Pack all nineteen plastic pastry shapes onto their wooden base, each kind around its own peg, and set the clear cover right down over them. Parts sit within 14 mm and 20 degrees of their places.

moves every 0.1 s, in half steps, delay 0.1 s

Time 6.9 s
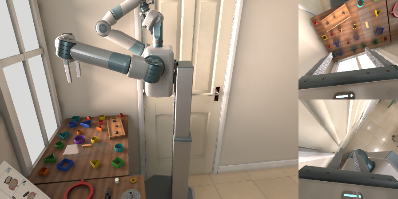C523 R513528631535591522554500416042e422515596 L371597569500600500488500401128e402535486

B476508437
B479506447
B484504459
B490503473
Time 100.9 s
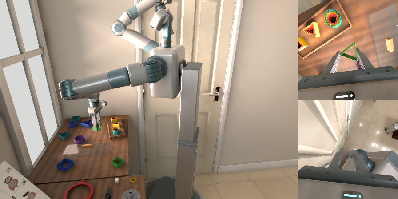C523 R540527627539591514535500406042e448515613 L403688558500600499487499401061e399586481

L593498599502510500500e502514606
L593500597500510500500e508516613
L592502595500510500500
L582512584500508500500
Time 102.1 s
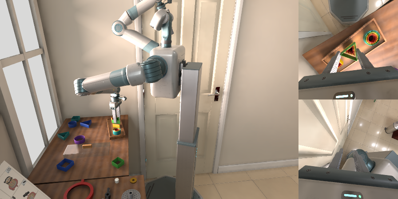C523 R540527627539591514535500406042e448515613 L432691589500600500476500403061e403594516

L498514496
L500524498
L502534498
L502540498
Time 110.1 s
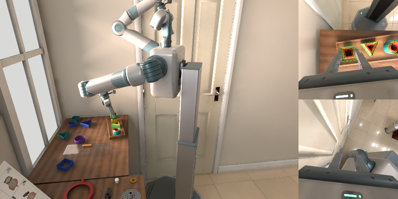C523 R541528628539591514535500406042e448515613 L422691609529595508528500404053e406599523

hold
hold
hold
hold
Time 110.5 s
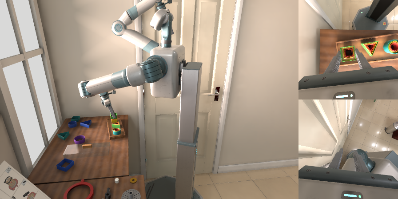C523 R541527627539591514535500406042e448515613 L422691609528595509529500404053e406599522

L500500498
hold
hold
hold
hold
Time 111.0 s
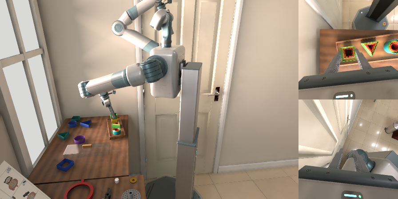C523 R541527627539591514535500406042e448515613 L422691609528595509529500404053e406599522

L502500498498500500500
L504504498
L504514498
L504522498
L502532498
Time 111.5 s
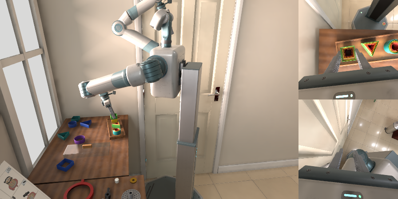C523 R541527627539591514535500406042e448515613 L422693609529596508529499404053e407600523

L502538498
L500534498
L502528498500500502510
hold
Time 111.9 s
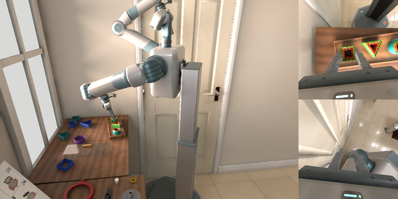C523 R541527627539591514535500406042e448515613 L422699609529595508528499404053e408604524

L502506498
hold
L502492498
L502462498
L494432496500500500523
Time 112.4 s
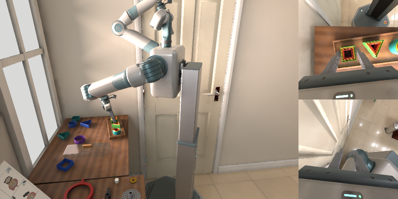C523 R541527627539591514535500406042e448515613 L422700609528596508529499404063e409605524

L463424483500506506500
L428440467497512510500
L397464457497518514500
L381482449497518516500
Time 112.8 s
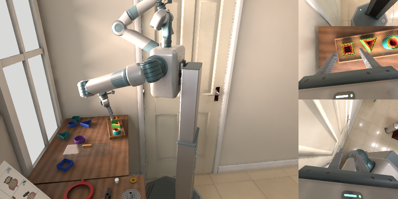C523 R541527627539591514535500406042e448515613 L416690606525597507526500403086e405597521

L377494447497518516500
L377498447497518518500
L377500449497518518500
L377500449497518518500
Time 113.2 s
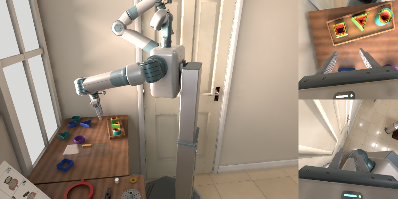C523 R540527627539591514535500406042e448515613 L395688598517599503515500401086e403593518

L375502449497518518500
L379506451499518520500
L397522459499516518500
L420532466499514516500
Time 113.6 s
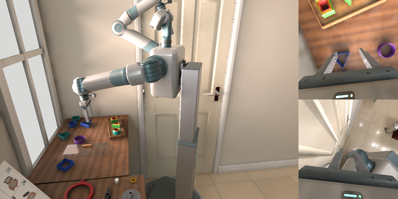C523 R541527627539591514535500406042e448515613 L373688589507600500504500400086e402592517

L453528481
L480514493
hold
hold
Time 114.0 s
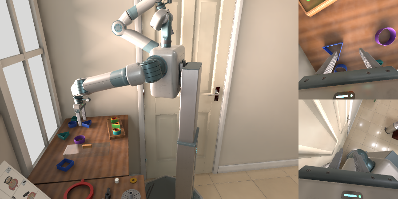C523 R540527627539591514535500406042e448515613 L362693585501600499498499400086e403594518

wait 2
L502498498
hold
L504498496
hold
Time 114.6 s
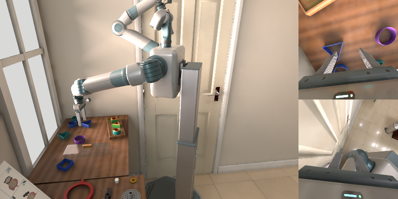C523 R540527627539591514535500406042e448515613 L362693585500600499498499400086e403594518

hold
hold
B501500500
B506501498
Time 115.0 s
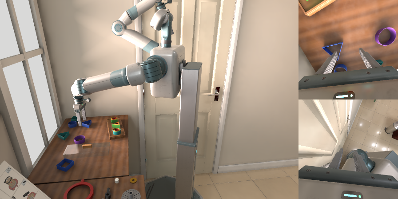C523 R541527627539591514535500406042e448515613 L362693585500600499498499400086e403594517

B516504495
B528506492
B537508490
B542509489
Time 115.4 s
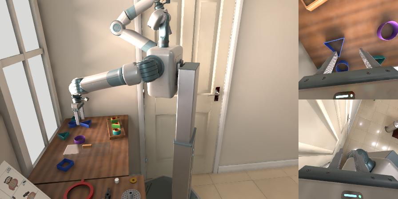C523 R535527628538591514534500406042e442516615 L355693589500600499496499400086e397594520

L498500500 B543509488
B541509489
B534508491
B525505493
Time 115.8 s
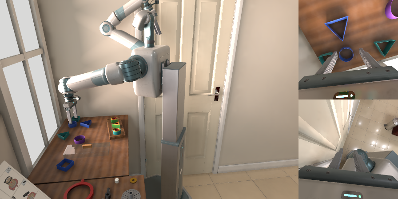C523 R517527631540591512530500405042e426515620 L337694597500600499493499400086e378594527

B514503496
hold
hold
hold
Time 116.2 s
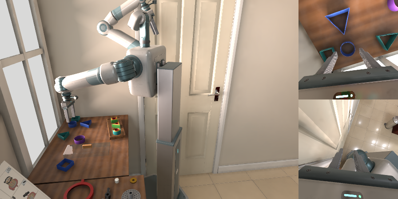C523 R514527631540591512529500404042e421514622 L333693599500600499492499400086e370594529

hold
hold
hold
hold
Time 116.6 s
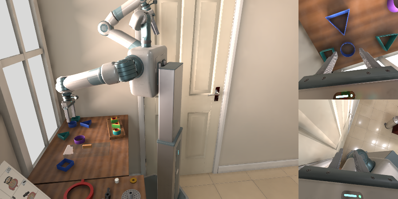C523 R514527631540591512529500404042e420515623 L333693599500600499492499400086e370594530

hold
hold
L504530498502500500497
L504562500502500500496
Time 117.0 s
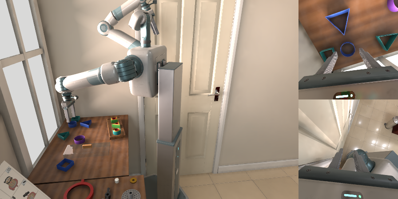C523 R514527631539591512529500404042e420515623 L333693599500600499492499400086e370594529

L504574500
L502556502502500502497
L502528500
L504510498500500502497
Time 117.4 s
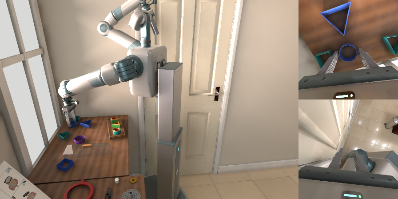C523 R514527631540591512529500404042e420515623 L333705600500600500492500400079e374601533

hold
L502498498500500500497
hold
L502498498500500500497
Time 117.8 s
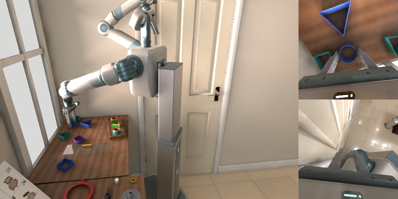C523 R514527631539591512529500404042e420515623 L333706600500600500491500400073e374602533

hold
L502496498500500500497
hold
L502492498
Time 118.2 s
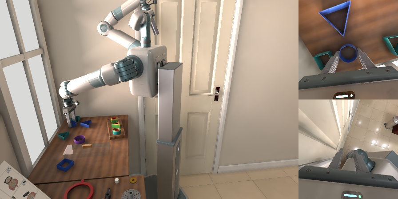C523 R514527631540591512529500404042e420515623 L333706600500600500492500400068e374602533

L504462498
L506426498
L529406488500500500497
L562412476500500500496
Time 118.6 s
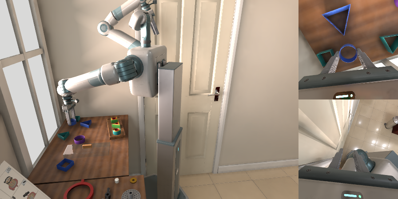C523 R514527631540591512529500404042e420515623 L334698600500600500492500400067e372599531

L593438464500500500509
L613462456
L626484453
L630494451
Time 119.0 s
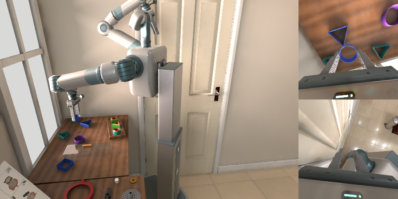C523 R514527631540591512529500404042e420515623 L349688594498600501492501400067e366589517

L630500453
L630500453
L630500453
L628500451e500506476
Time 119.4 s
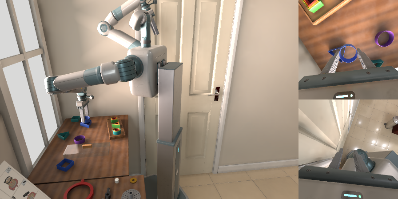C523 R514527631540591512529500404042e420515623 L371688586499600501492500400067e364588508

L628500453
L628498453
L628500453
L628498455
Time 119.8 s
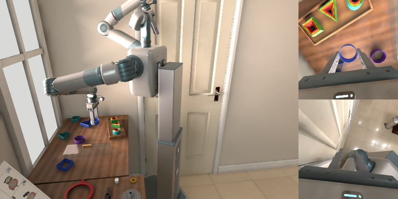C523 R514527631540591512529500404042e420515623 L393688577499600501492500400067e364589504

L628500453
L628498453
L628502453
L624504455e518548529
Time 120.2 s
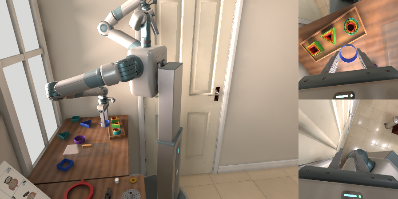C523 R514527631540591512529500404042e420515623 L415688569499600501492500400067e366596504

L609512460
L591520466
L558516480
hold
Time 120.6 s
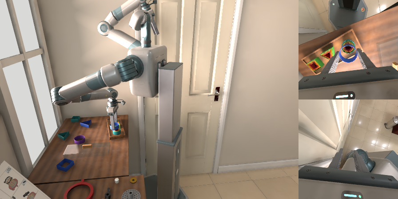C523 R514527631540591512529500404042e420515623 L433690562499600500491500400067e370605509

hold
L502500498
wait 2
L504502500
L504506500
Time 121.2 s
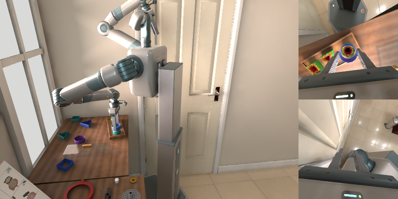C523 R514527631540591512529500404042e420515623 L435691562500600500492500400067e371608509

L504514500
L502524500
L502536500
L502542500
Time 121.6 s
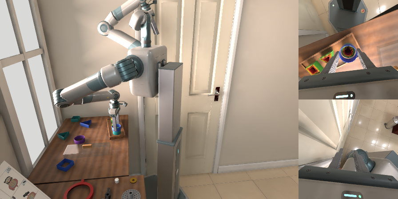C523 R514527631540591512529500404042e420515623 L435693562500600500492500400067e372609509

L502538500
L502528500500500500510
L502516498
hold
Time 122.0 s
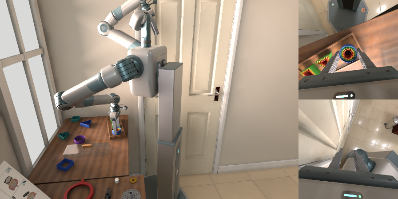C523 R514527631540591512529500404042e420515623 L435700562500600500492500400078e373613508

hold
L502494500
L502464500
L496434500500498500514
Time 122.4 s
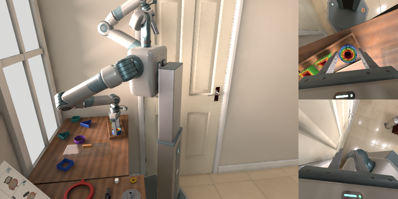C523 R514527631540591512529500404042e420515623 L435701562500600500491500400077e373614508

L464426497500494500500
L430440493500488500500
L399464489500484500500e469426428
L387480488500482500500
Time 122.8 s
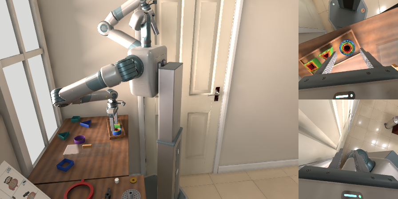C523 R514527631539591512529500404042e420515623 L430690561500600500495500400091e370605505

L379492487500482500500
L379496487500482500500
L379498487500482500500
L381498488500482500500
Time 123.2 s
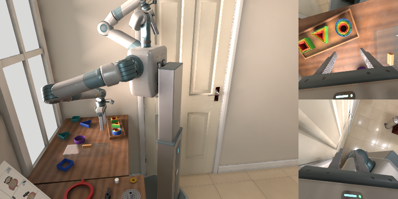C523 R514527631540591512529500404042e420515623 L409688559500600500505500400091e366595491

L378498489500482502500e497464454
L378498489500482502500e499468464
L378498489500482502500e498470470
L378498489502482500500
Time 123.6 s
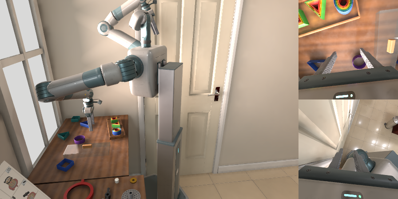C523 R514527631539591512529500404042e420515623 L387688557500600500516500401091e366589482

L378498489500484502500
L378496489500484502500
L378496489500482502500
R504500502 L379498487500482502500
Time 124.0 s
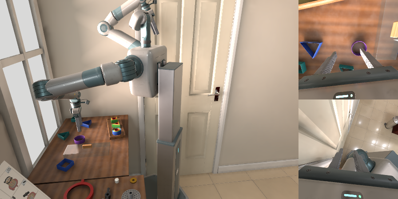C523 R514527631540591512529500404042e420515623 L365688555501600500526500404091e366585478

L381506488500482502500
L386512490500482502500
L406530491500484502500
L430540495500486502500
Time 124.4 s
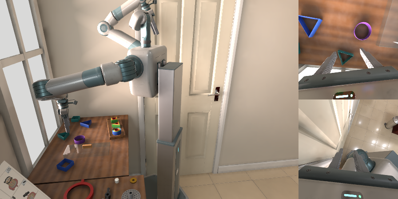C523 R514527631539591512529500404042e420515623 L344689553501600500537499407091e365586479

L462534497
hold
hold
hold
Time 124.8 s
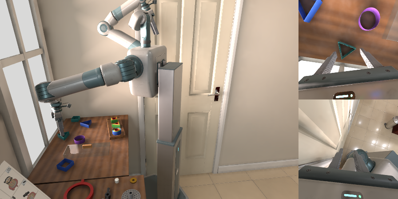C523 R513527631540591512529500404042e420515623 L334695552501600500543499410091e366590483

hold
hold
hold
L504498502
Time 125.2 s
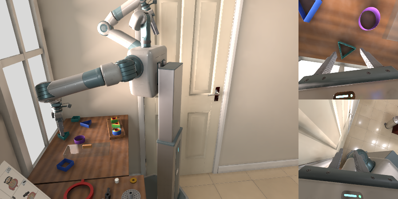C523 R514527631540591512529500404042e420515623 L334695552500600500543500410091e366590483

L504498504
hold
hold
hold
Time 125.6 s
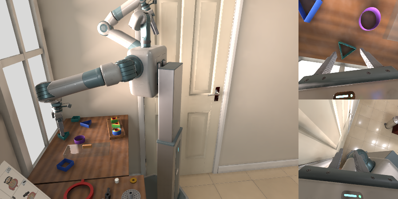C523 R514527631540591512529500404042e420515623 L334695553500600500543500410091e366590483

L504526500502498500497
L504552498502498500496
L504562498
L502548500500500502497
L502526500
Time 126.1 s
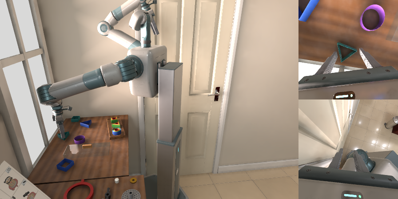C523 R514527631539591512529500404042e420515623 L335702553501600500543500410087e367594484

L504510500500500502497
L502500500
L502498500500500500497
hold
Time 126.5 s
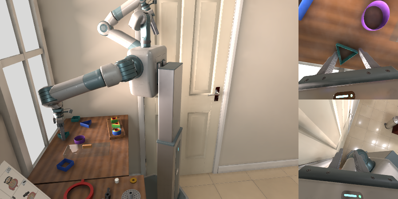C523 R514527631540591512529500404042e420515623 L335706553500600500543500410081e367596485

L502498500500500500497
hold
L504498500500500500497
hold
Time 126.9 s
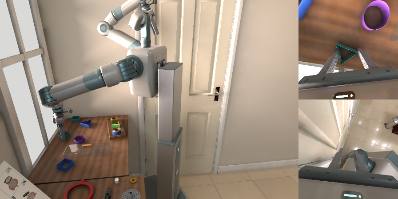C523 R514527631540591512529500404042e420515623 L334706553500600500543500410075e367596485

L504496500500500500497
hold
L502492500e498492506
L502462502
